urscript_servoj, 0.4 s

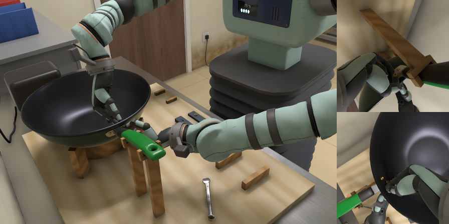R joints 72 36 -56 76 107 -83 153, 576 -20 1017, 1 88 -47, 26 -45 -85, 0, tips 10 38 104, 18 40 105, 4 44 106. L joints 63 42 -83 84 -107 -20 10, 575 -2 1004, 45 -73 52, -25 46 85, 6, tips 14 -26 91, 15 -52 91, 5 -36 59. Torso joints 301. Base. Camera 831 485 1397, -52 -65 -56, -75 66 -7
servoj([1.2482, 0.6370, -0.9743, 1.3349, 1.8693, -1.4470, 2.6652]) # right
rq_move(255) # right
set_thumb([0.010, 0.038, 0.104]) # right
set_index([0.018, 0.040, 0.105]) # right
set_middle([0.004, 0.044, 0.106]) # right
servoj([1.1032, 0.7302, -1.4420, 1.4674, -1.8592, -0.3557, 0.1710]) # left
rq_move(237) # left
set_thumb([0.014, -0.026, 0.091]) # left
set_index([0.015, -0.052, 0.091]) # left
set_middle([0.005, -0.036, 0.059]) # left
set_torso([0.301])
set_base([0.000, 0.000, 0.0000])

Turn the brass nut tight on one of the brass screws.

servoj([1.2490, 0.6362, -0.9752, 1.3362, 1.8681, -1.4468, 2.6676]) # right
set_thumb([0.013, 0.037, 0.104]) # right
set_index([0.018, 0.041, 0.105]) # right
set_middle([0.003, 0.041, 0.105]) # right
servoj([1.2441, 0.7654, -1.6028, 1.4757, -1.9023, -0.3803, 0.4816]) # left
rq_move(236) # left
set_middle([0.005, -0.036, 0.062]) # left
set_base([0.000, 0.000, 0.0004])
